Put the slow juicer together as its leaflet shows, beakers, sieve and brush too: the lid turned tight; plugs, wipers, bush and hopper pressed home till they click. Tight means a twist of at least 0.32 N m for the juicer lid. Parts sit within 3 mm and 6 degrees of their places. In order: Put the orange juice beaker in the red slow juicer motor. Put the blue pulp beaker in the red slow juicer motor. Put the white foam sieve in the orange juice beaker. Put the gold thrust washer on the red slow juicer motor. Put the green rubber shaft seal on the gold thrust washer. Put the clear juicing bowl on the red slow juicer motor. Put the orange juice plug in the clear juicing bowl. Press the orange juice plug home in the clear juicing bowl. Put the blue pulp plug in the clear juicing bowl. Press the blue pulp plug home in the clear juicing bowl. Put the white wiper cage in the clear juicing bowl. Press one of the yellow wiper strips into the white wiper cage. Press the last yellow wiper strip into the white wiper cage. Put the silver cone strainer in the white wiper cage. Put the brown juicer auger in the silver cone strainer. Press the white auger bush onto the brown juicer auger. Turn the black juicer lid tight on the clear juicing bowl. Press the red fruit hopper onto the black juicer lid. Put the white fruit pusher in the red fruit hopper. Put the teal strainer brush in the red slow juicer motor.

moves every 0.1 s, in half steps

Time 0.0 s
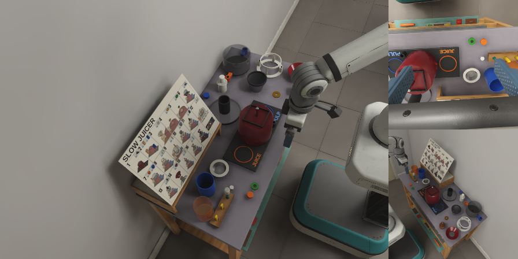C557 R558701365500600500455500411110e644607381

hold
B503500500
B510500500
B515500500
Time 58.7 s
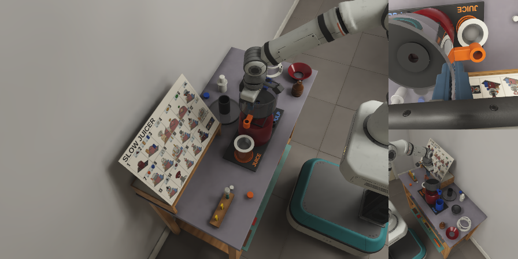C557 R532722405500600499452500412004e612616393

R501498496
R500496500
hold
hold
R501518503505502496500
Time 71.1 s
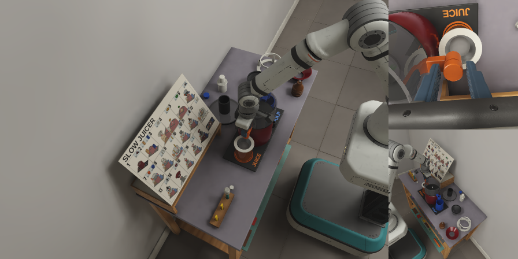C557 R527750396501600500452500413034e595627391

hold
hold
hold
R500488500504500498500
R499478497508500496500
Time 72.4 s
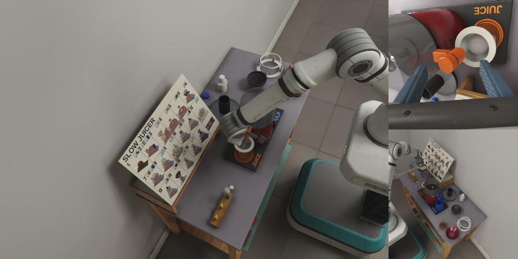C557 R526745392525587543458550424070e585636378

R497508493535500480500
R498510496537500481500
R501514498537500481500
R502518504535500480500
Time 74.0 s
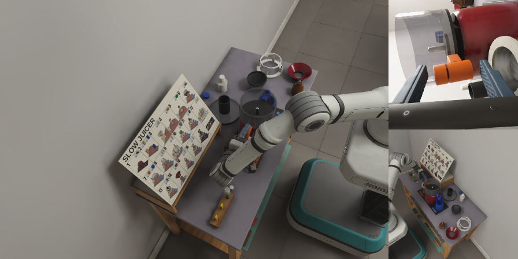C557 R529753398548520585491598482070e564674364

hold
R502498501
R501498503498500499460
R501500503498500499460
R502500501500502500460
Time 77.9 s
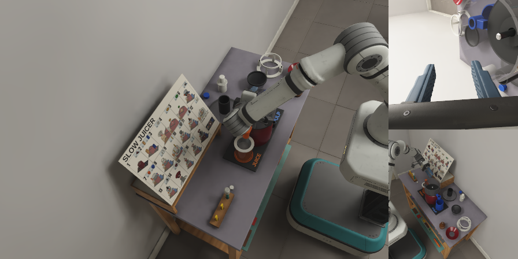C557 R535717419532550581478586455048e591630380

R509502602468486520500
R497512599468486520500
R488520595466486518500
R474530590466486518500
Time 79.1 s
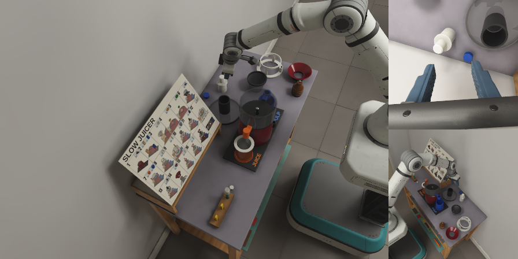C557 R512741470490595530476527407048e591637418

R421580539476490511500
R426584532477492509500
R429590527478492507500
R437598523481492507500
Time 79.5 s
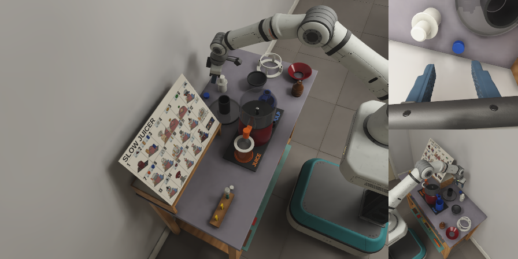C557 R497758477483598514481510402048e580657429

R444602516485494504500
R457604510488496504500
R468600505491496503500
R482582502
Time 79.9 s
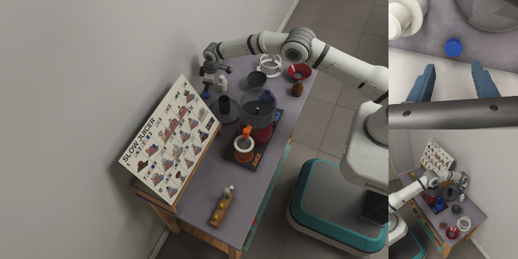C557 R488778481480598504484501401048e573681436

R491558499
R497528498
R500510500
hold
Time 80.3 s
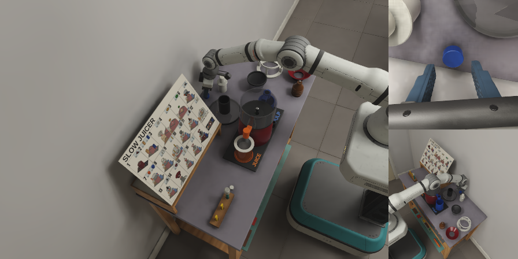C557 R487786481480598503485500401048e571688437

hold
hold
R501516498
R501532498
R501540498
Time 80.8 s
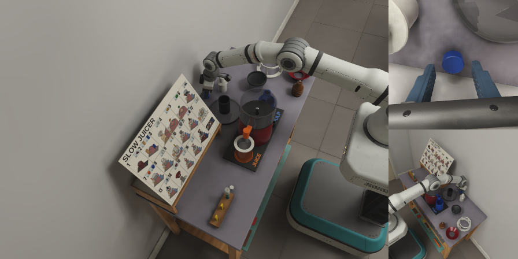C557 R487791481480598503485500401048e571690437

R498534499
R500520500
R500510500
hold
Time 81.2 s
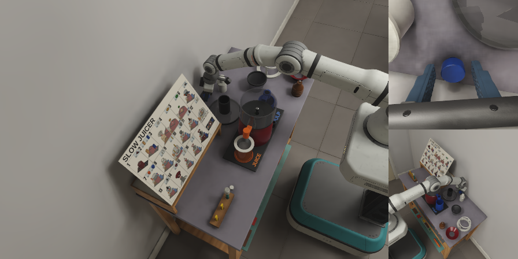C557 R487794481480598503485500401048e570694437

hold
hold
R500498500500500500478
hold
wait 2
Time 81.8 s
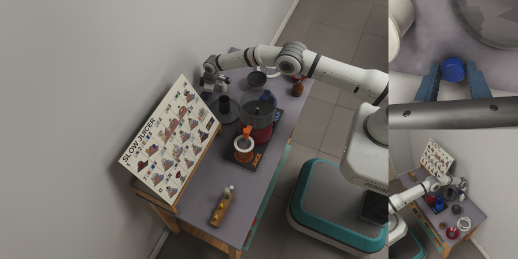C557 R487794481480598503485500401032e570694437

hold
hold
R501488498500500500494
R503470499
R508442496
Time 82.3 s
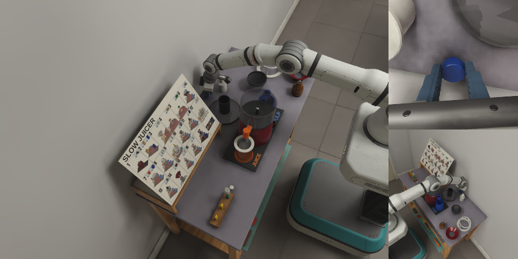C557 R487793480480598503485500401031e571692437

R521418490500498500500
R537402481
R555402472500496500500
R566408465498496499500
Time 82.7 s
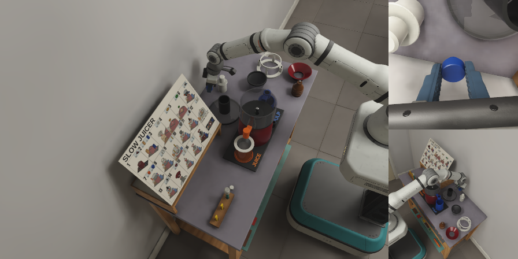C557 R492776478479598503486500401031e576670434

R573416462498494499500
R580422459498494499500
R585430455499494497500
R589434453501494498500
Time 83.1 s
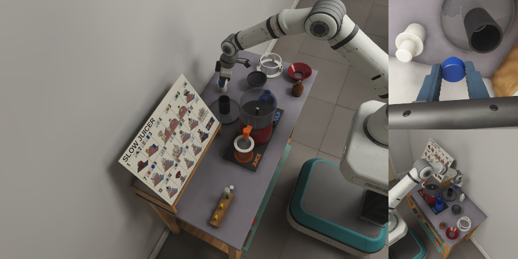C557 R509758469479598502490500400031e587647428

R591440453501492498500
R594446452498492499500
R595450450498494499500
R596456449498494499500
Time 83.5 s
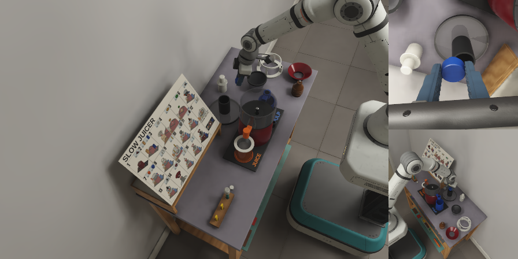C557 R525747460479598501494500400031e602629420

R599462448498492499500
R598472450498492499500
R596484453501492498500
R578502458
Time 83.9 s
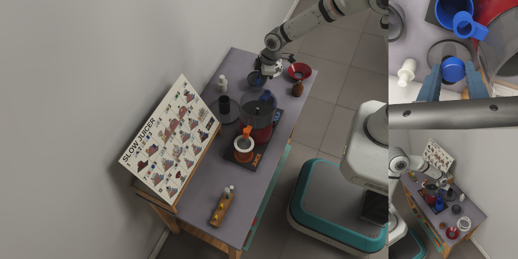C557 R548740449479598500500500400031e617618412

R552520472498496499500
R525524488498498499500
hold
R501502498
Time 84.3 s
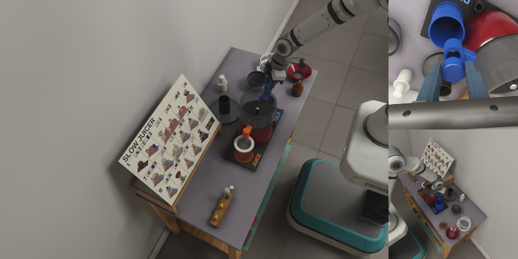C557 R555743445480598500502500400031e619616411

hold
R500500500
hold
hold
hold
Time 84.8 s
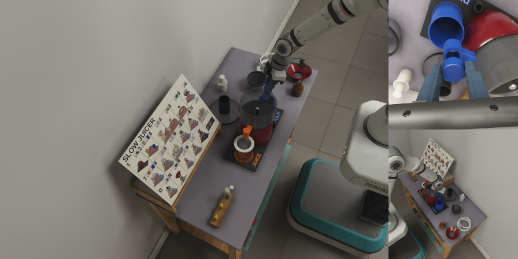C557 R555743445480598500502500400031e619616411

R500510500
R500520500
R500524500
R500518500
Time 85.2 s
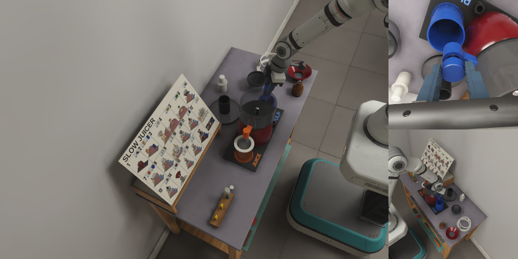C557 R555747445480598500502500400031e617617412

R500516500
R500514500
hold
R500502500
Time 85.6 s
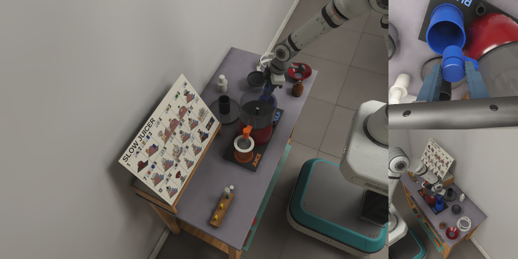C557 R555749445480598500502500400031e616618413

hold
hold
hold
R500500500500500500510
R500500500500500500508
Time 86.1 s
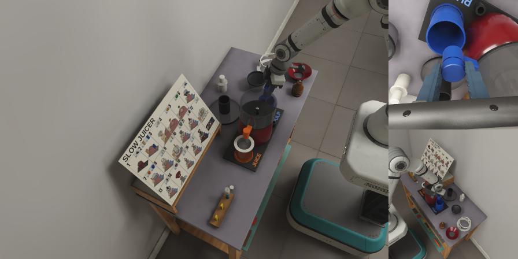C557 R555749445480598500502500400032e616618413

hold
hold
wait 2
R504490501497500501500
R509480501493500500500
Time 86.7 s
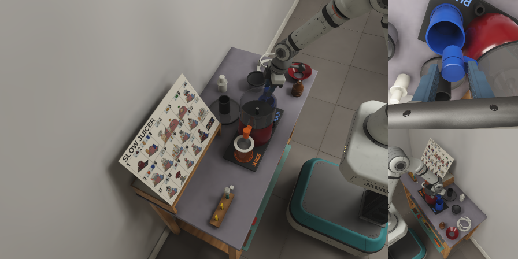C557 R555748445480598498502499400039e616618413

R509478504485502497500
R506484506476502496531
R502490508469502496500
R501492510464504496500
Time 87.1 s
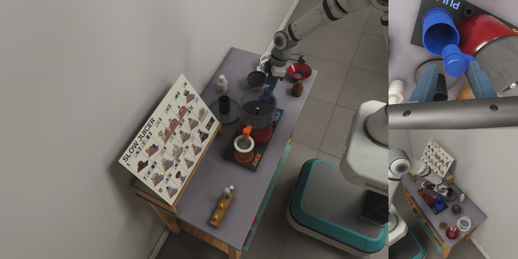C557 R556745446482597482500481402048e617619417

R501496510462504496500
R499500512461502498500
R501504510462502499500
R501504510463504497500
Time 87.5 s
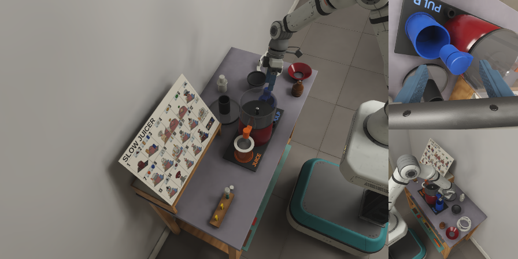C557 R556745448483588457497456410070e614625427

R500504507463504497500
R500506507462504499500
R499510504461502501500
R501512503461502501500
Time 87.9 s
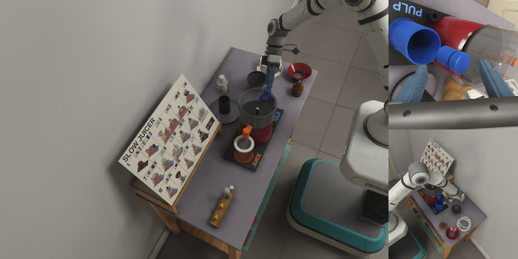C557 R556746450482576438495436423070e610634438

R498516496462504499500
R497520491464504500500
R497520483463504502500
R496518481463504502500
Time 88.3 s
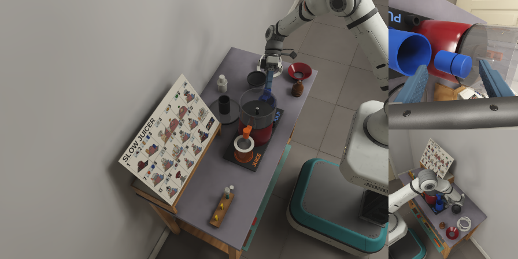C557 R556750448480554418494416446070e606645448

R495516478463504502500
R495514478462502503500
R496510481463502505500
R497504486466502504500
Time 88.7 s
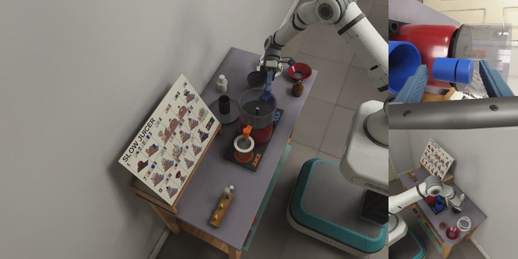C557 R555753444478534409495406467070e602657455

R498500489474502502500
R499500494483502501500
R499500497490502501500
hold
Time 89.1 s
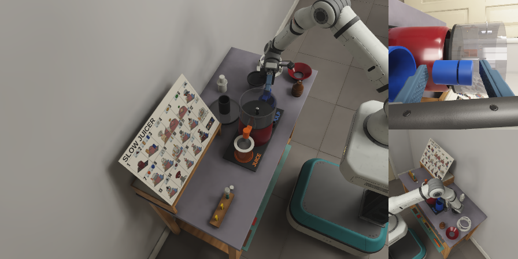C557 R554753442476520405495402481070e601663458

hold
hold
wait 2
R500498500502500501460
R500498500502498501460
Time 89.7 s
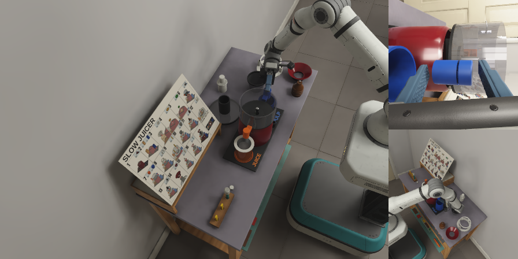C557 R554753442476521405496402480063e601663458

R501498498500498500460
R501500498499498497460
R500500500500500500460
R500500500500500500460
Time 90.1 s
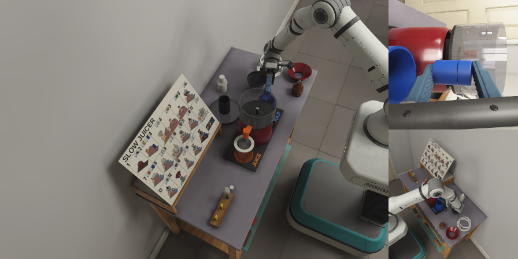C557 R555753442477521405496402480050e601663458

R500500500500500500460
R500498500500500500460
hold
hold
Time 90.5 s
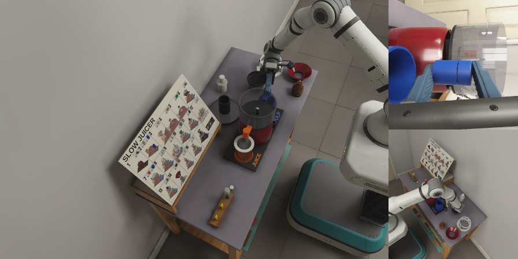C557 R554753442477521405495402480050e601663458

hold
hold
hold
R500500500500500500514
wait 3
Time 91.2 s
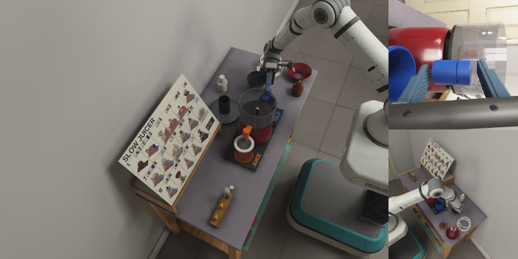C557 R554753442477521405495402480063e600663458

hold
hold
R507494519
R511490538
R513480549500502500500
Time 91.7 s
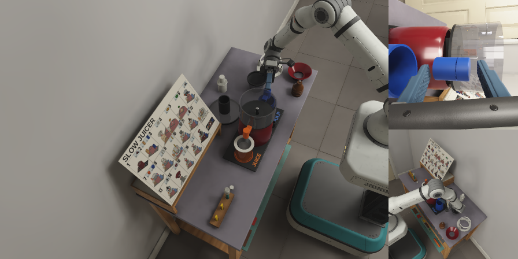C557 R555752446477521405495402480064e602663459

R511470545
R510462535504502501500
R507460529510502499503
R507476536521504494500
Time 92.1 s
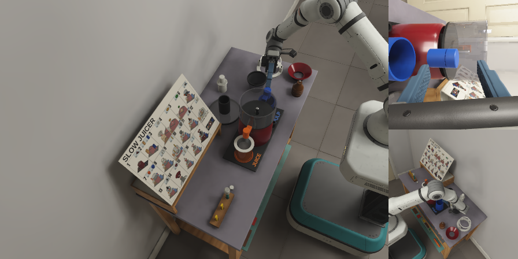C557 R557745454476524406495403477064e606659460

R510494550528506490500
R514512562534508489500
R515520565538508489500
R514526569539508488500
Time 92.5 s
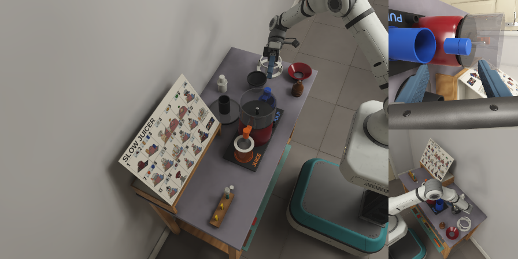C557 R560747466474546415487411456067e611654459

R514528569539508488500
R516532570538508487500
R516534570538506487500
R517536572539506485500
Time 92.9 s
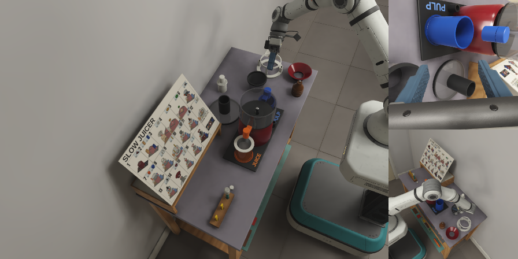C557 R563753480475569432476428435067e614651459

R517536572539508485500
R517536572539508485500
R517536572539508485500
R516538573537508484500
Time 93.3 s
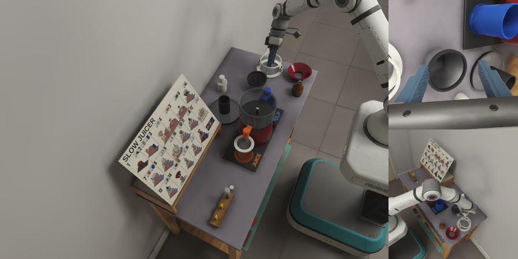C557 R567761495481587454466450420067e615650459

R516538573537508484500
R517540572538508482500
R517540572538508482500
R519540570535508483500
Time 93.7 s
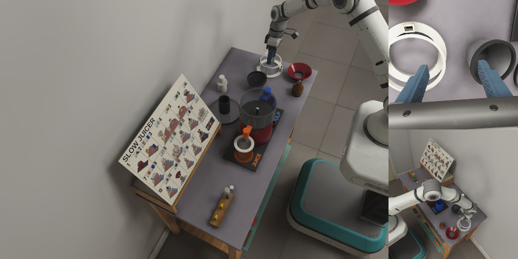C557 R570768508489596476458474413067e613652459

R518540567533506483500
R513536552526504486500
R511528534519504489500
R506516516
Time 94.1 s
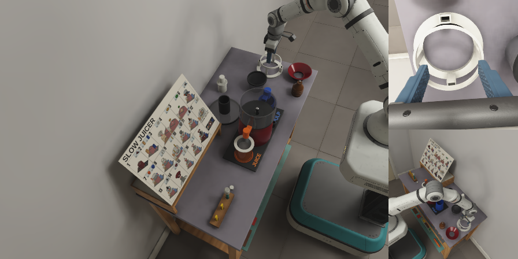C557 R573776521499600498452498412067e611656461

R504506505
hold
hold
hold
R500516500
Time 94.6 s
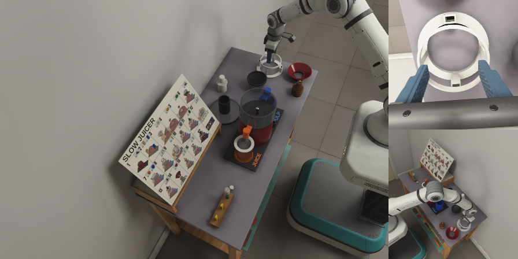C557 R573777521500600500452500412067e611657461

R500532500
R500540500
R500534500
R500522500
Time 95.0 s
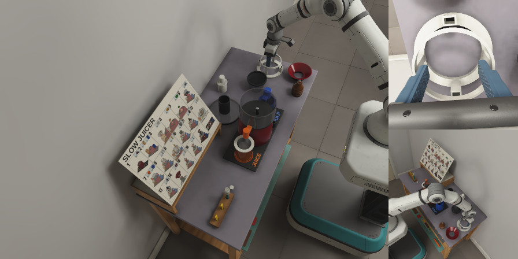C557 R573784521500600499452500412067e610661463

hold
hold
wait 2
R501500498500500500516
hold
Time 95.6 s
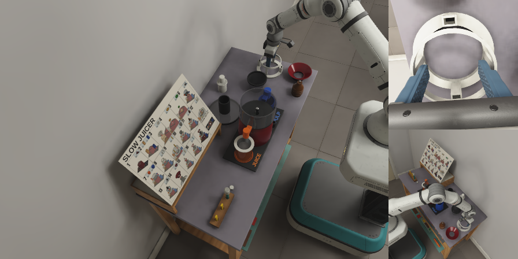C557 R573785521500600499452500412067e610662463

hold
hold
hold
hold
R500488500500500500506
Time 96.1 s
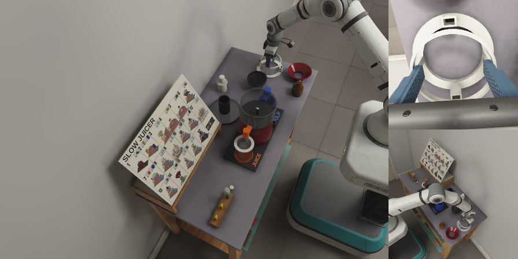C557 R574785521500600499452500412081e610662463

R500470500
R499444497
R497420493
R495404482
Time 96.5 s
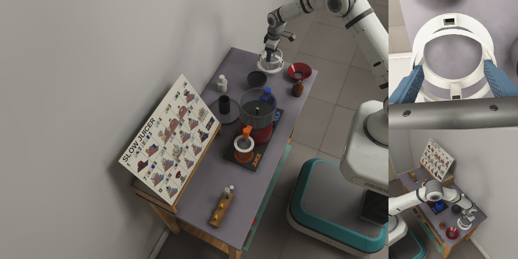C557 R573772521500600500452500412081e611655460

R491396470
R486396460
R484400448
R482408440
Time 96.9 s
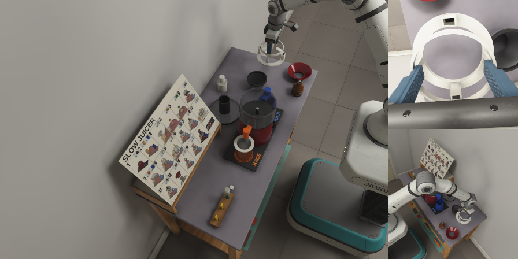C557 R571754513500600500452500412082e614641450

R479412433
R478420425
R476426420
R474432416
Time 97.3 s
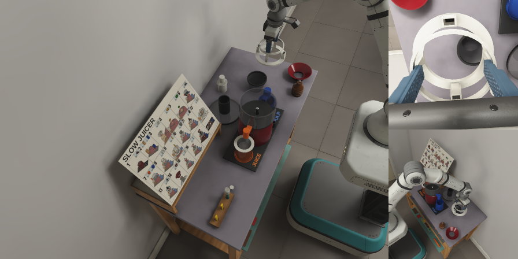C557 R565735496500600500452500412082e616629437

R472436412
R470442408
R470448404
R470454404
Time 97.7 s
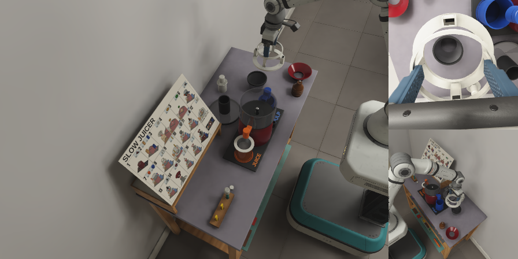C557 R559724477500600500452500412082e619621423

R470458401
R470462401
R469466398
R468470397
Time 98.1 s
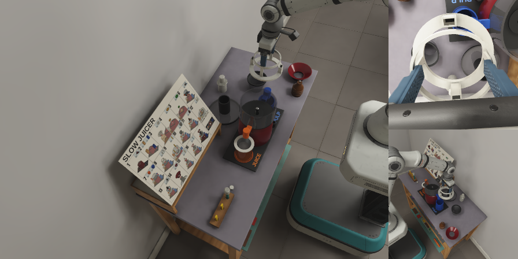C557 R554717460500600500452500412082e621615411

R467476394
R466482396
R467488394
R468496397
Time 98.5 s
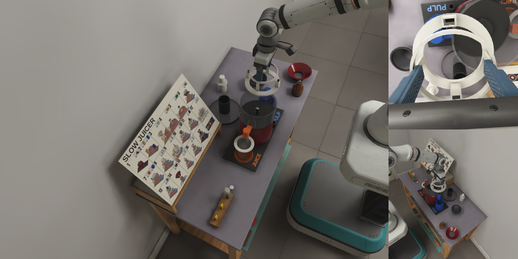C557 R546713435500600500452500412082e623613402

R469506402
R475518421
R484526448
R490524475
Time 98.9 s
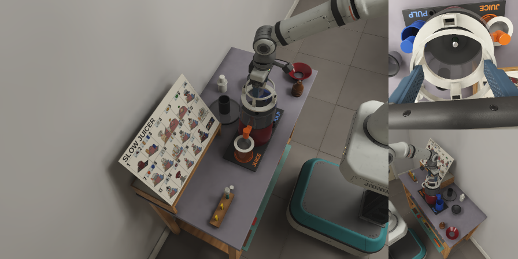C557 R541717421500600500452500412082e620613397

hold
hold
hold
hold
R500500500
